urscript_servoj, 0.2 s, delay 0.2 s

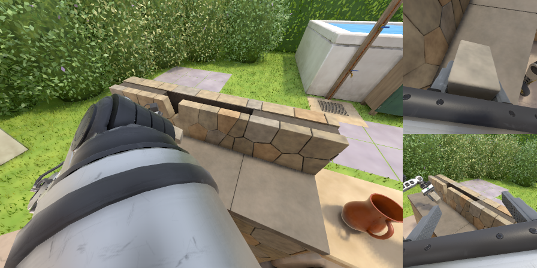R joints 46 36 -6 116 -65 72 -42, 392 -101 1305, 9 99 -7, 94 -7 33, 110. L joints -47 19 76 110 92 -87 87, 152 519 949, 65 -22 -73, -60 -74 -31, 52. Torso joints 479. Base. Head 63 43. Camera 78 74 1357, 33 65 -69, 89 -45 0
servoj([0.8041, 0.6299, -0.1093, 2.0235, -1.1431, 1.2515, -0.7380]) # right
rq_move(0) # right
servoj([-0.8236, 0.3244, 1.3203, 1.9202, 1.6121, -1.5189, 1.5250]) # left
rq_move(135) # left
set_torso([0.479])
set_base([0.000, 0.000, 0.0000])
set_head([1.0999, 0.7589])

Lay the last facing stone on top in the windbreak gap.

servoj([0.7988, 0.6305, -0.1066, 2.0240, -1.1418, 1.2523, -0.7418]) # right
servoj([-0.8580, 0.4319, 1.4420, 2.0287, 1.4231, -1.4920, 1.6644]) # left
rq_move(170) # left
set_torso([0.480])
set_base([0.000, 0.000, 0.0002])
